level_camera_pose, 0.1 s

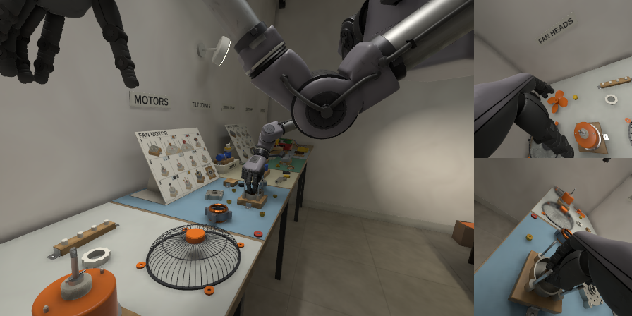R 87 303 872, -5 100 -7, -52 -8 -85, 5, tips 15 38 124, 21 57 125, 5 59 127, -11 40 66, -27 38 59. L -196 -34 297, 0 100 0, 100 0 5, 96, tips 15 12 123, 26 -105 124, 5 -106 125, -16 -106 122, -40 -102 103. Base. Camera 360, 1 20 98, 100 -5 0
R522576468495600493448492415005t500500500i500500500m500500500r500500500l500500500 L451491324500600500600500505096t500500500i500500500m500500500r500500500l500500500 B500500500

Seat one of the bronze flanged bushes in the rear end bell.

R522574469497600495448494415003t501502499i500499500m500498499 L451492324
